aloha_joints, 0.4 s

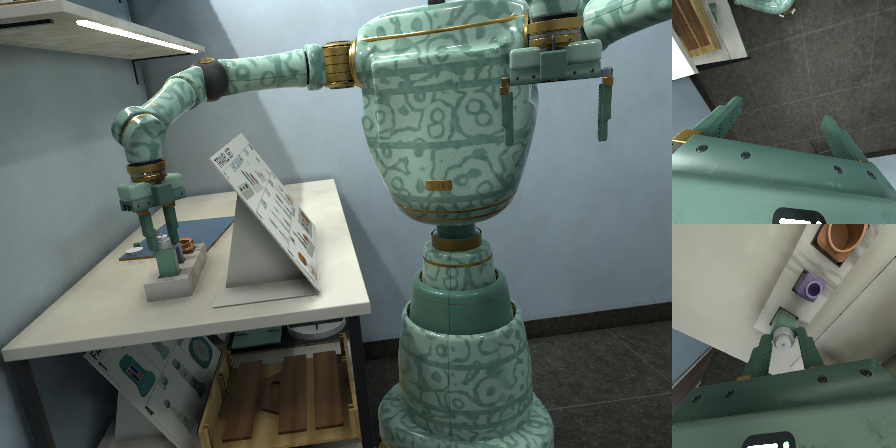R joints 102 55 -112 70 -107 87 94, 548 -444 106, 0 0 -100, -96 26 0, 36. L joints 114 51 -97 107 138 -112 92, 468 245 256, 0 0 -100, 0 100 0, 110. Torso joints 314. Base. Camera 1255 268 369, -87 -42 -28, -40 91 -11
[1.985, 0.892, -1.697, 1.871, 2.402, -1.960, 1.612, 1.00, 1.774, 0.954, -1.957, 1.223, -1.859, 1.515, 1.635, 0.33, 0.314, 0.000, 0.000, 0.000]

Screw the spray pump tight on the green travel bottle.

[1.985, 0.892, -1.697, 1.871, 2.402, -1.960, 1.613, 1.00, 1.779, 0.955, -1.962, 1.226, -1.857, 1.515, 1.508, 0.00, 0.314, 0.000, 0.000, 0.000]
